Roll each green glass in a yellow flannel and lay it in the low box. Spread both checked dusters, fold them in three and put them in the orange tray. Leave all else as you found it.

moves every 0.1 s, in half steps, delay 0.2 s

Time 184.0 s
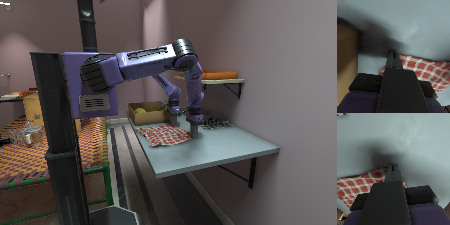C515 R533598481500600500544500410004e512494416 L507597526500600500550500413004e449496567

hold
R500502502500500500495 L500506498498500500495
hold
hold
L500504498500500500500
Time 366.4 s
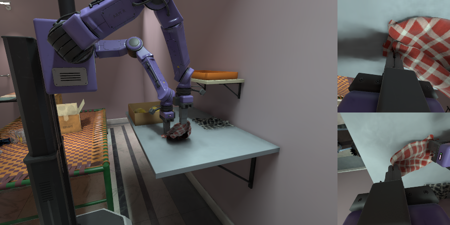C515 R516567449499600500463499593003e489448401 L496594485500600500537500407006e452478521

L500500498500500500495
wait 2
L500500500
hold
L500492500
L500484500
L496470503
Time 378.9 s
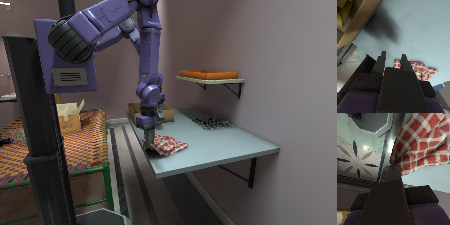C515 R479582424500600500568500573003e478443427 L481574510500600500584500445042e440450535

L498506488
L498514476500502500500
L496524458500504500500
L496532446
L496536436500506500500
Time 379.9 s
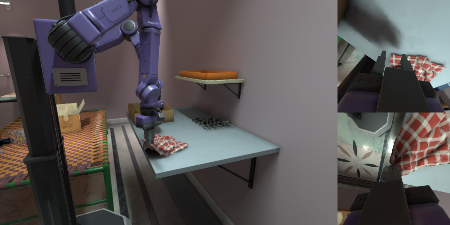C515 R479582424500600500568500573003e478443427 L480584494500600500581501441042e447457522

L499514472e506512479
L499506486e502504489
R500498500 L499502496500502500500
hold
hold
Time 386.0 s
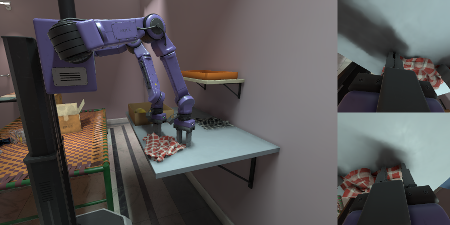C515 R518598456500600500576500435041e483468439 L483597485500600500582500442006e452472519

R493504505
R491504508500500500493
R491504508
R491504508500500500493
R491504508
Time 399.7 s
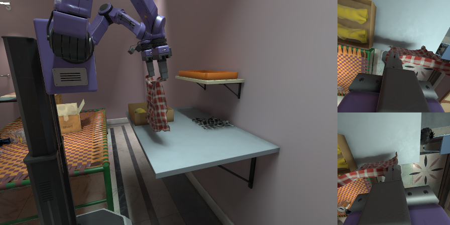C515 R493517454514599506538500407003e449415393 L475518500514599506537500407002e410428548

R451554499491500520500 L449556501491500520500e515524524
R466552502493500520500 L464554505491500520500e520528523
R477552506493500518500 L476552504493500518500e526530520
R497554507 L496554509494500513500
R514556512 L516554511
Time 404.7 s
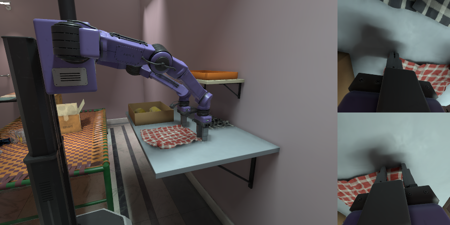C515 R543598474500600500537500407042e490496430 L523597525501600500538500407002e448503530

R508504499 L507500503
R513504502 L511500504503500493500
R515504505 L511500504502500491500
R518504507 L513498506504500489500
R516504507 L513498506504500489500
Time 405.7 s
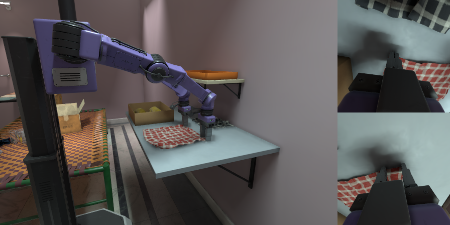C515 R548598475500600500537500407043e487505431 L526596526509600504537500407002e448500532

hold
hold
hold
R500506502500500500490
R499506504500500500490
R497506507500500500490e483524509
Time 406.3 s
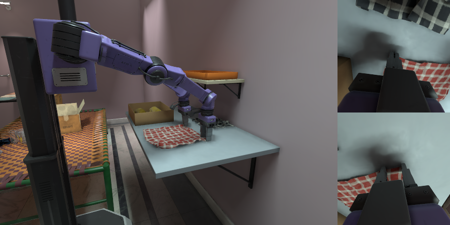C515 R548598475500600500537500407043e485507432 L526596526510599504537500407002e448500532

R495506507
R493506507
R493506507500500500490
R493506507e493508505
R495506505
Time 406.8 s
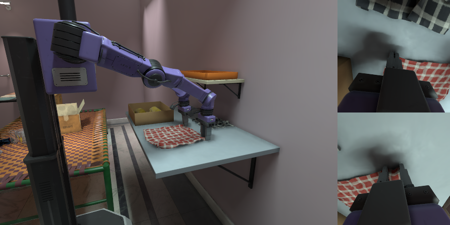C515 R548598476500600500537500407031e484509433 L526596526510599504537500407002e448500532

hold
R496506503500500500494
R496506503
R494506503500500500494e505494505
R495506505e501494504
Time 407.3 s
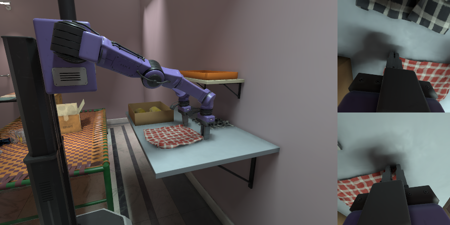C515 R547598477501600500537500407017e483510434 L526596526510599504537500407002e448500532

Re499500504
R498506502
hold
hold
hold
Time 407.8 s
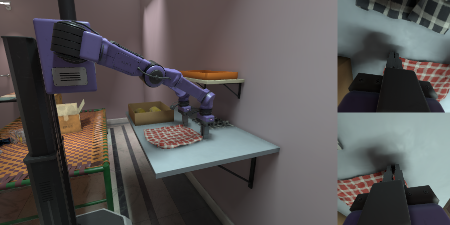C515 R547598478501600500537500407011e483510435 L526596526510599504537500407002e448500532

R496506501500500500495e506492501
R494506501500500500495e512482500
Re514476499
R494504501
hold
hold
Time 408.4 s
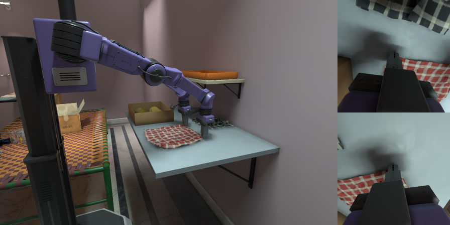C515 R547598478501600500537500407003e484506434 L526596526510599504537500407002e448500532

R496498501
R496492501501500496500 L500498500
R494482501503500493500 L498488500
R494470499504500489500 L496476499
R489462498506500489500 L494466499e499470527
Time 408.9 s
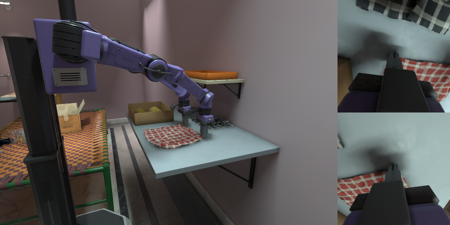C515 R546597478502600501537500407003e486499434 L526596526510599504537500407002e448500532

R487458498506500487500 L493462497
R489470498 L495470497
R494482499
hold
hold
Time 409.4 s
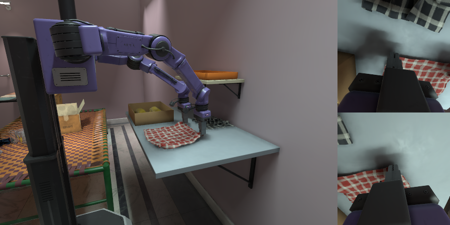C515 R544591478509599504537500407003e488484434 L525591526510599504538500407002e448494536

hold
hold
R494480499501500496500 L494482499501500496500
R489458498503500493500 L487458498503500493500
R481424497506500487500 L479424498504500487500
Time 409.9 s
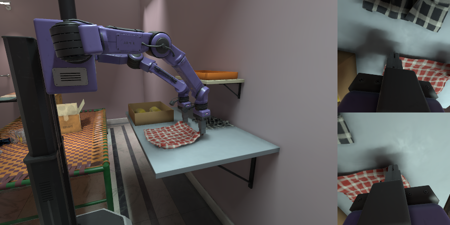C515 R544590478510599504537500407003e488482434 L525590526510599504538500407002e448493537

R473400495507500482500 L469400498507500484500
R464384494507500480500 L463384497507500482500e468370545
R462378495507500480500 L458380495509500480500
R461380497507500480500 L459378497507500480500
R459380499509500480500 L457380500507500482500e445380520
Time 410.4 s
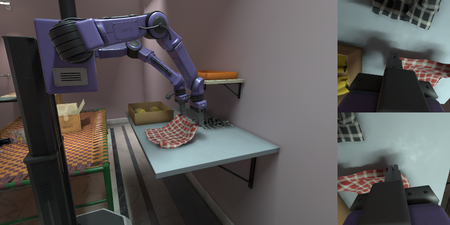C515 R540573477520598508537500407003e482457435 L521573525520598508538500407002e443470545

R458382502507500480500 L458380504507500482500e438388518
R456380504507500482500 L456380506509500482500e432396515
R457380508507500482500 L457378508509500482500e427404512
R459378512507500482500 L459378510509500482500e421412513
R464380515507500482500 L464378515507500482500
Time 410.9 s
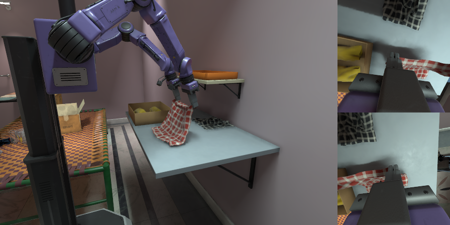C515 R531549478533593513537500407003e465435434 L512549526533593513538500407002e431447549

R467378518507500482500 L468378516507500482500
R469380520507500482500e420444466 L469378522507500482500e411440514
R472378524507500484500e432450454 L472376524507500484500e410450517
R472378525507500484500e449456444 L472376525507500484500e408460519
R475376529507500484500e458462439 L475376527507500484500e410468519
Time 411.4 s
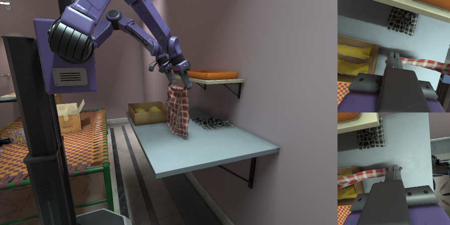C515 R524524481545587518537500407003e447422429 L505524529545588518538499407002e413433551

R477376531505500483500e467468441 L479376530507500484500e414474518
R482376534505500483500e474476446 L482376534507500484500e418482517
R488376537505500483500e477480455 L488376537507500484500e426492520
R493376538507500484500e488486459 L491376538507500484500e437510534
R497376539507500484500e499490462 L495376540507500484500e452530550
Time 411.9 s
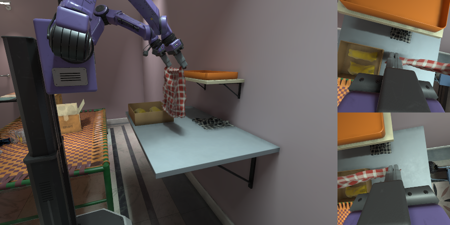C515 R519499487555581522537499407003e440416417 L500499535554581522537500407002e396428555

R497376541507500484500e504494469 L499376541507500482500e466546559
R500378543507500482500e504496479 L500378543507500482500e478550555
R500378545507500482500e510500488 L502378546507500482500e481536538
R501380549505500485500e527504491 L501380549507500484500e484522521
R503380548506500487500e546510496 L503380550506500487500e493516516
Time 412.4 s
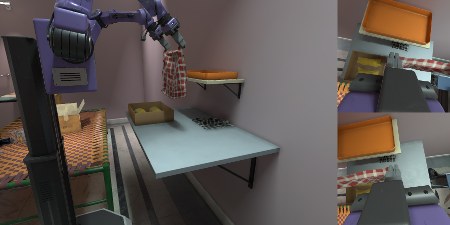C515 R518476494563574525537500407003e440414412 L499476542563574525537500407002e389433564

R509382551506500489500e560518505 L507382551506500489500e499510508
R516386552506500489500e554522518 L514386552504500489500e507504503
R517404548504500491500e538520532 L515404548504500491500
R514424540503500493500e521516535 L514424540503500493500
R507454525 L507454525
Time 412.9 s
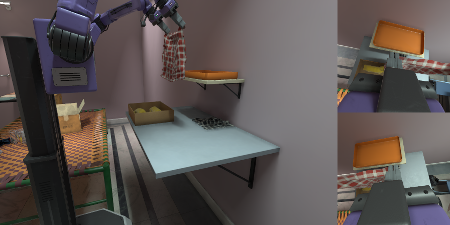C515 R520449505570566528537500407003e450417413 L500449553569566528537500407002e387437567

L502476512
L500492502502500498500
hold
hold
R500500500500500498500
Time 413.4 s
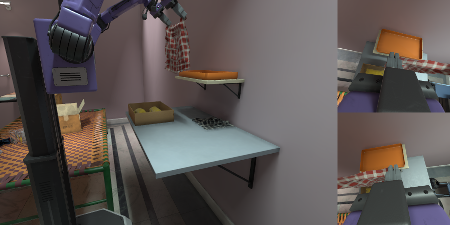C515 R521442509571565528537500407003e451419416 L502442558571564529537500407002e388436566

hold
hold
hold
hold
hold
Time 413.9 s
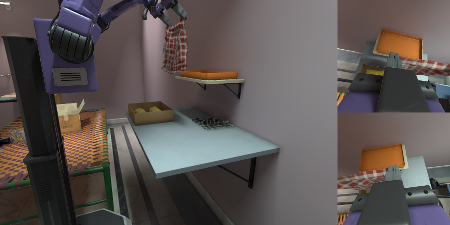C515 R521442509572564528537500407003e451418416 L502442557571564529537500407002e388436566

L500500498
hold
hold
hold
hold
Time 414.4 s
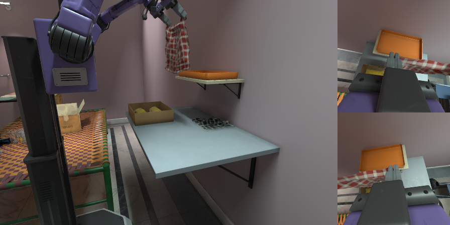C515 R521442509572564528537500407003e451418416 L502442557571564529537500407002e388436566

hold
hold
hold
hold
hold
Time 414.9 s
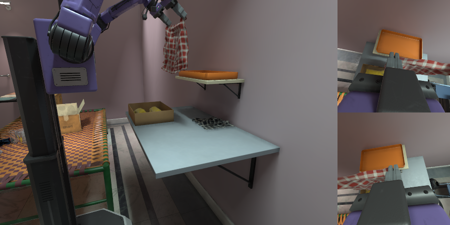C515 R521442509572564528537500407003e451418416 L502442557571564529537500407002e388436566

hold
hold
hold
hold
hold
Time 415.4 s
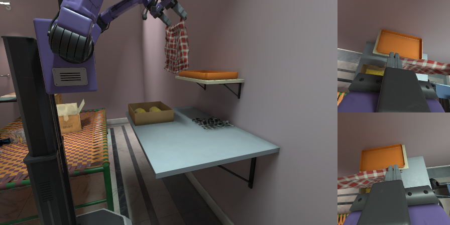C515 R521442509572564528537500407003e451418416 L502442557571564529537500407002e388436566

hold
hold
hold
hold
hold
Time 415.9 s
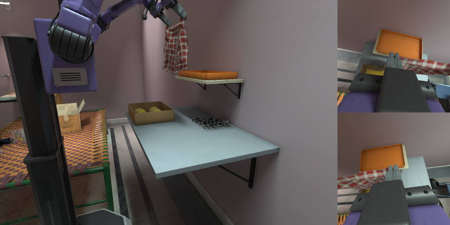C515 R521442509572564528537500407003e451418416 L502442557571564529537500407002e388436566

hold
hold
hold
hold
hold
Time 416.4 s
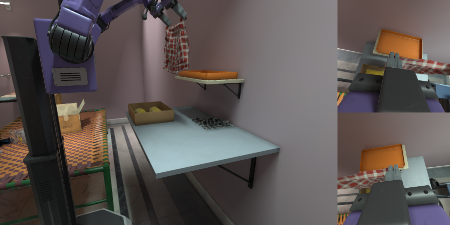C515 R521442509572564528537500407003e451418416 L502442557571564529537500407002e388436566

hold
hold
hold
hold
hold
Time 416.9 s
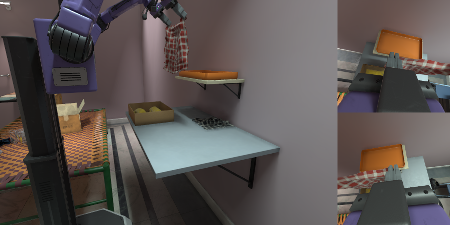C515 R521442509572564528537500407003e451418416 L502442557571564529537500407002e388436566

hold
hold
hold
hold
hold
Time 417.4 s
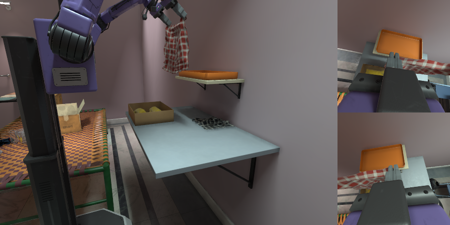C515 R521442509572564528537500407003e451418416 L502442557571564529537500407002e388436566

hold
hold
hold
hold
hold
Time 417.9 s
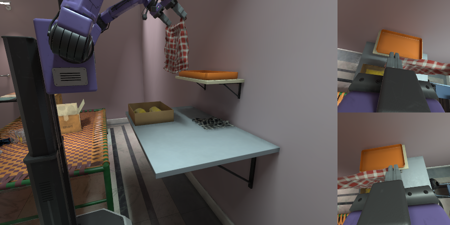C515 R521442509572564528537500407003e451418416 L502442557571564529537500407002e388436566

hold
hold
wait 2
R497492505 L499492504
R494484509500502500500 L499484508500502500500
R490472514500504500500 L497470517500504500500
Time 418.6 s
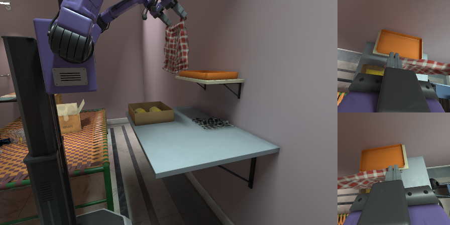C515 R521442509572564528537500407003e451418417 L502442557571564529537500407002e388436566

R487464519500506500500 L496464521500506500500
R487464519 L496464523500506500500
R489470516500504500500 L497470517
R492482510 L498480511
R496490503 L501490504500502500500
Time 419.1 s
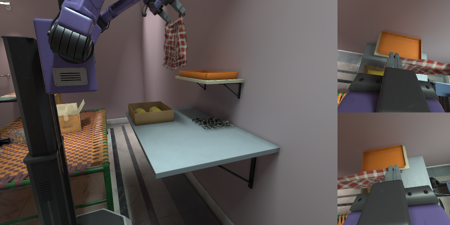C515 R519435513572564526534500406003e449420422 L501435561572564526534500406002e388436566

L500496500
hold
hold
hold
hold
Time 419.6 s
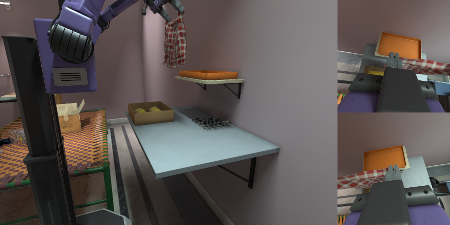C515 R518434513572564526534500406003e449420423 L501434562572564526534500406002e388436566

hold
B503500500
B513500500
B527500500
B542500500
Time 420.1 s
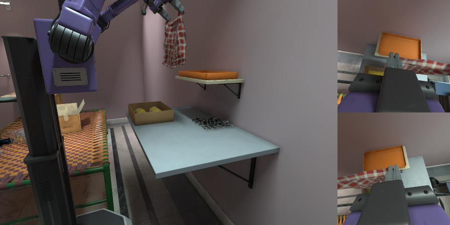C515 R519434513573564526534500406003e451420424 L501434562572564526534500406002e390436566

B554500500
B562500501
B566500501
B565500501
B561500500
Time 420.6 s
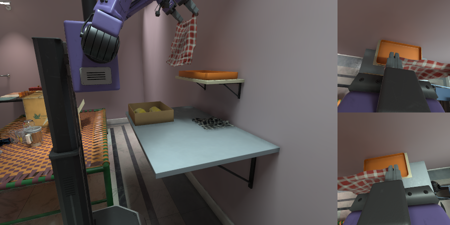C515 R545435524572564526534500406003e475420434 L528435573572564526534500406002e414436576

B553500500
B543500500
B529500500
B514500500
hold
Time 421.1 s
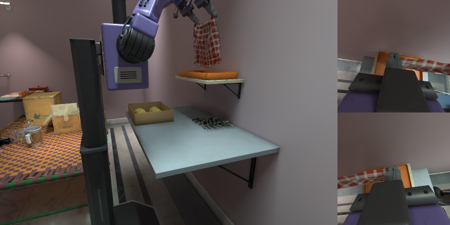C515 R567435533572564526534500406003e496420442 L550435581572565526534500406002e434436584

R484492493
hold
hold
hold
hold
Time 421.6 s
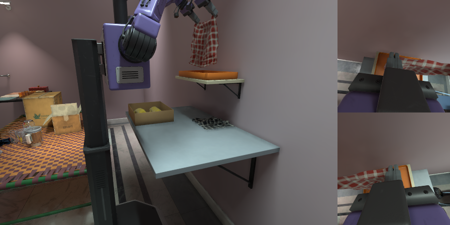C515 R567434533573564526534500406003e499420443 L549434581572564526534500406002e437436586

hold
hold
hold
hold
L502500500
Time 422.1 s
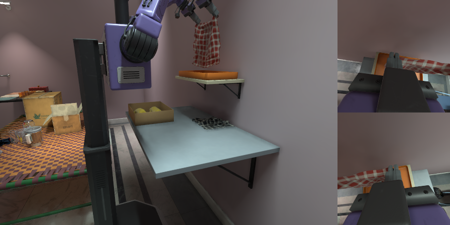C515 R568434533572564526534500406003e499420443 L550434582572564526534500406002e438436586

hold
hold
hold
hold
hold
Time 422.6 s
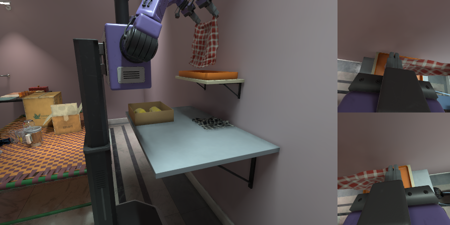C515 R568434533572564526534500406003e499420443 L551434582572564526534500406002e438436586

hold
hold
R500500500
hold
hold
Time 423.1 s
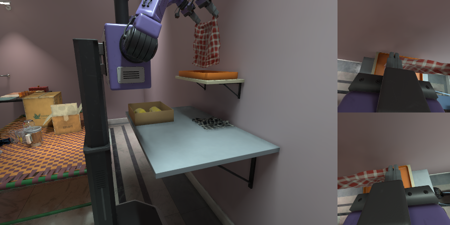C515 R568434533572564526534500406003e499420443 L551434582572564526534500406002e438436586

hold
hold
hold
hold
hold
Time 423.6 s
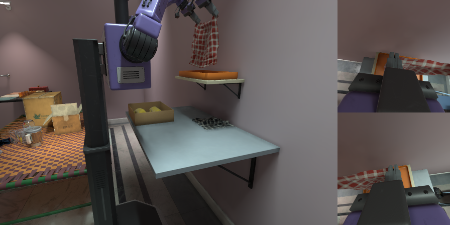C515 R568434533572564526534500406003e499420443 L550434582572564526534500406002e438436586

hold
hold
hold
hold
hold
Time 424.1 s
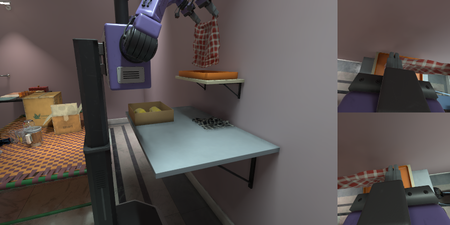C515 R568434533572564526534500406003e499420443 L550434582572564526534500406002e438436586

hold
hold
hold
hold
hold
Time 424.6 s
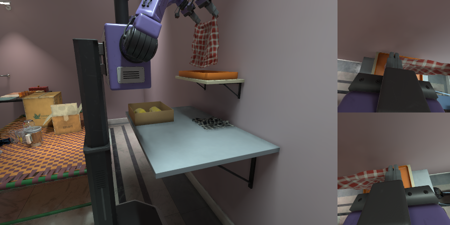C515 R568434533572564526534500406003e499420443 L550434582572564526534500406002e438436586

hold
hold
hold
hold
hold
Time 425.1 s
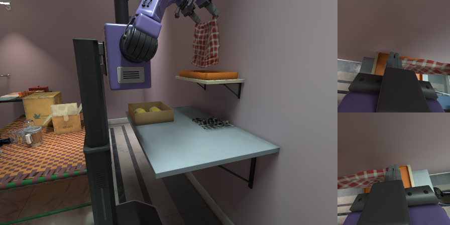C515 R568434533572564526534500406003e499420443 L550434582572564526534500406002e438436586

hold
hold
hold
hold
hold
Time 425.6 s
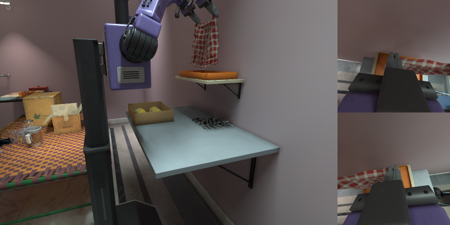C515 R568434533572564526534500406003e499420443 L550434582572564526534500406002e438436586

hold
hold
hold
hold
hold
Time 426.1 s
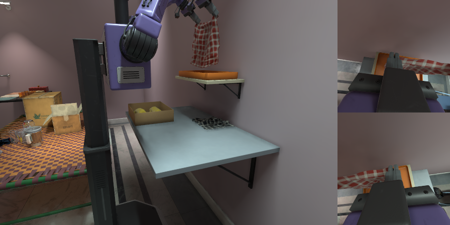C515 R568434533572564526534500406003e499420443 L550434582572564526534500406002e438436586

hold
hold
hold
hold
hold
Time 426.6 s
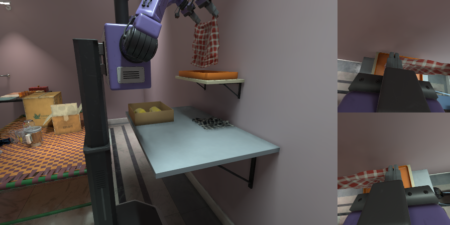C515 R568434533572564526534500406003e499420443 L550434582572564526534500406002e438436586

hold
hold
hold
hold
hold
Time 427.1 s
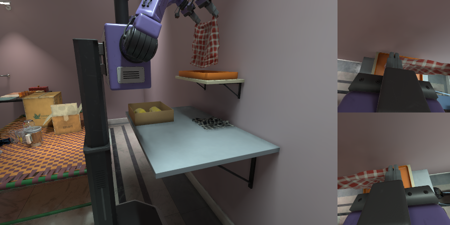C515 R568434533572564526534500406003e499420443 L550434582572564526534500406002e438436586

hold
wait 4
R498514498 L500514500
R498530498 L498532498
R498554498 L498556498
R498568498 L498568498
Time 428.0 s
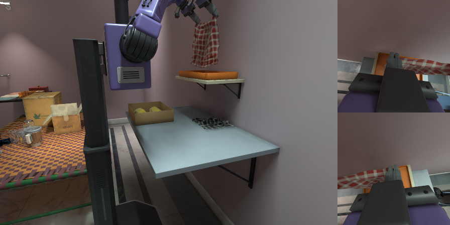C515 R568435533572564526534500406003e498420442 L551435582572564526534500406002e437436586

R500572500 L500574500
R504568499 L504568501
R513560504e511504502 L513562504e501524518
R524554508 L522554508
R535552512 L533554512
